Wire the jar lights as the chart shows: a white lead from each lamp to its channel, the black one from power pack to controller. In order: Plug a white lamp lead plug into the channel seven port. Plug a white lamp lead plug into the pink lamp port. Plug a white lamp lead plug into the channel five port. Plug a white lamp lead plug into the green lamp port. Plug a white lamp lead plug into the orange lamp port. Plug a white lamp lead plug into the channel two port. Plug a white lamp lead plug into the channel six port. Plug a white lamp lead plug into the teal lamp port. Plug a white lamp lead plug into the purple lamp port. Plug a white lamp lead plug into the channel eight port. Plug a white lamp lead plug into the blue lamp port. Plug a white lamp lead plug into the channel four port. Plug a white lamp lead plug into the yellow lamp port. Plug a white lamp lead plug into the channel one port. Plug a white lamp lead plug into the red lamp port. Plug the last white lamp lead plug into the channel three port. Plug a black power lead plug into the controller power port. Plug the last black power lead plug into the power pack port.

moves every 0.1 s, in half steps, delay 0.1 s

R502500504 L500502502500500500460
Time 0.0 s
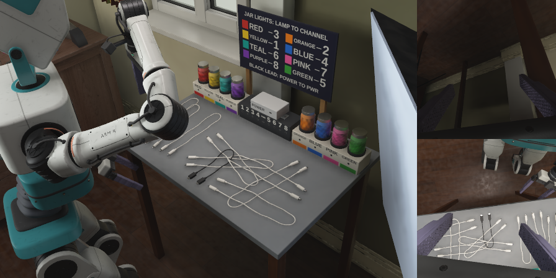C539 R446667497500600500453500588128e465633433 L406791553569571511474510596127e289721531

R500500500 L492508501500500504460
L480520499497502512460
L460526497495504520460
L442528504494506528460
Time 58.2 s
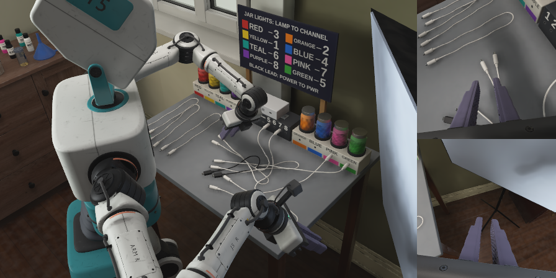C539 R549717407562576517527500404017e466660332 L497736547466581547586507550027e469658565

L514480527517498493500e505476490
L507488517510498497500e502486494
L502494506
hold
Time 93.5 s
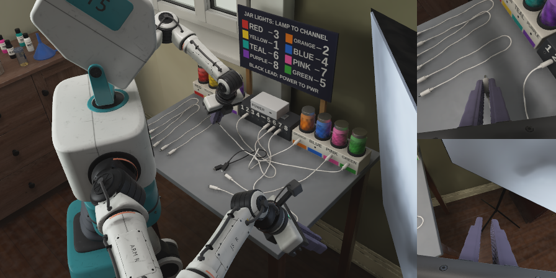C539 R549717407562576518527500404017e466660332 L486733570486587548596500528011e441646588

L498502608509580491500e347544563
L500512606517580489500e324574551
L498518606523578488500e318576527
L496522604529572488500e330558497
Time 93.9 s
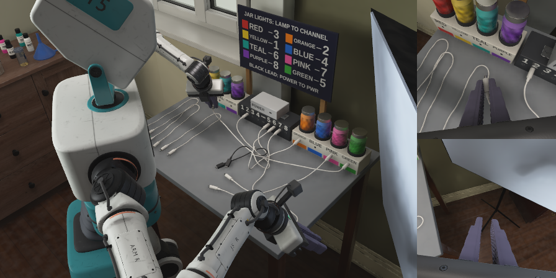C539 R549717407562576518527500404017e466660332 L485734591519583552596494474011e414655597

L497528592529564490500e361540482
L497538568525548494500e413522484
L497544546516530495500e462506493
L500546526508514497500e500498500
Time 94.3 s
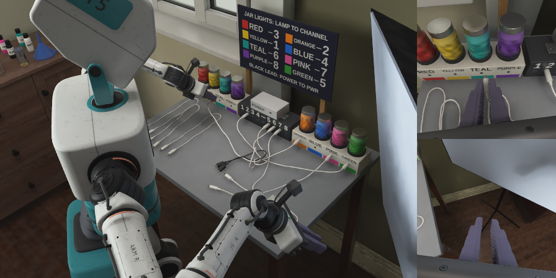C539 R548717407562576518527500404017e466660332 L485740610549571551574498432011e385664595

L503540512
L506524506
L504512506
L504504504
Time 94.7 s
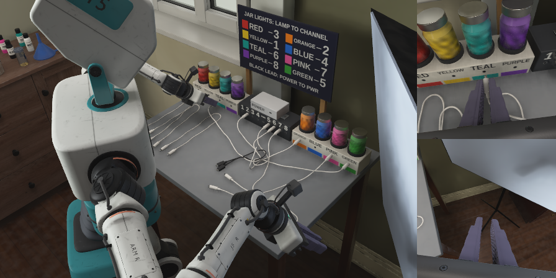C539 R549717407562576517527500404017e466660332 L485748614553568551569500428011e386664595

hold
L502498502
hold
hold
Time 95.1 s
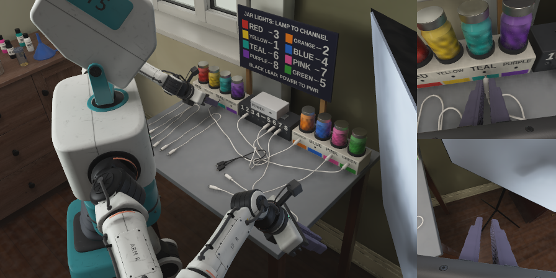C539 R549717407562576517527500404017e466660332 L486748614553568550569499428011e387664595

hold
L500502502
L502502504502502502500
L504500504
L504500504500500500500
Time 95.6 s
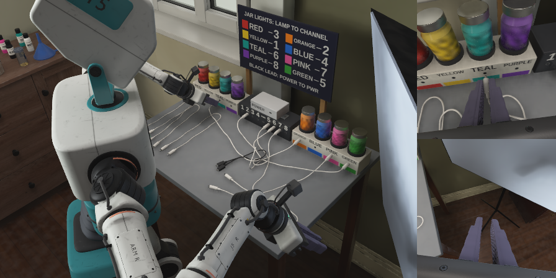C539 R549717407562576517527500404017e466660332 L486748615553568551569501427011e387664596

L504500506
L506498506
L509496511502500500500
L515494515504500498500
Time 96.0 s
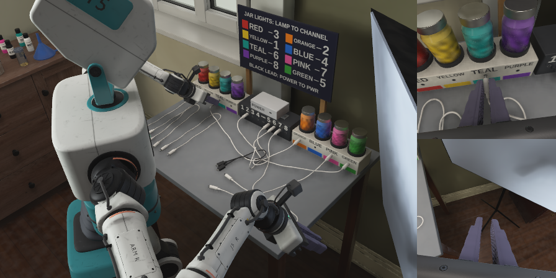C539 R549717407562576517527500404017e466660332 L487748616553569550569500428011e388664596

L517492519
L520490524504500496500
L520488524
L515488519
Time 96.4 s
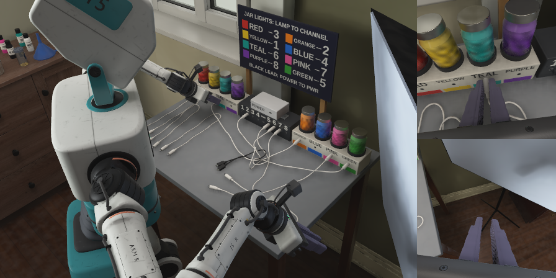C539 R548717406562576517527500404017e466660332 L488748617552569550569501427011e390664596

hold
L515490519
L511494513
L506498506504498496500
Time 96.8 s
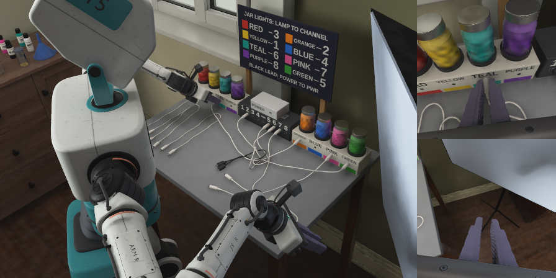C539 R548717406562576517527500404017e466660332 L488748617552569550569501427011e390664596

L502500500500500498500
L498502498
L498502496
hold
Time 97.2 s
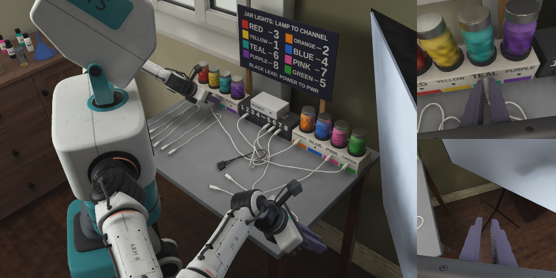C539 R549717407562576517527500404017e466660332 L488748617553568551569500427011e389664596

hold
L504498502500500500500
L507494509
L511492513502500498500
L515490517
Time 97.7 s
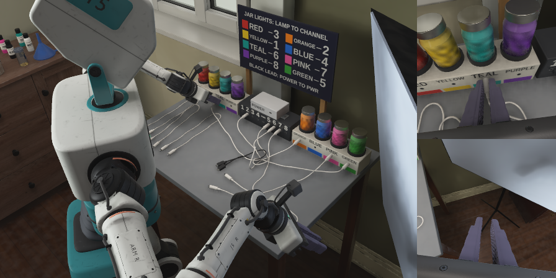C539 R548717406562576517527500404017e466660332 L488748617552569550569500427011e390664596

L515488519
L515490517
L509494511
L504498502504498496500
